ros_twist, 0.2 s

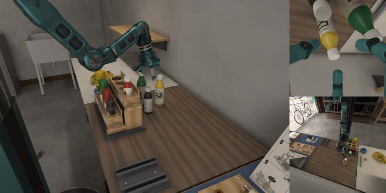R 565 199 235, 26 44 -86, -3 89 45, 64, tips 0 -41 152, 35 20 152, -35 20 152. Base. Camera 269 -741 619, 24 85 -47, 96 -27 -1

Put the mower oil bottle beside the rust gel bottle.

twist: {linear: {x: -0.050, y: -0.032, z: -0.030}, angular: {x: -0.82, y: 0.22, z: 1.56}}
gripper: {position: 0.064}
thumb: {thumb_x: 0.000, thumb_y: 0.000, thumb_z: 0.000}
index: {index_x: 0.000, index_y: 0.000, index_z: 0.000}
middle: {middle_x: 0.000, middle_y: 0.000, middle_z: 0.000}
cmd_vel: {linear: {x: 0.000, y: 0.000}, angular: {z: 0.00}}
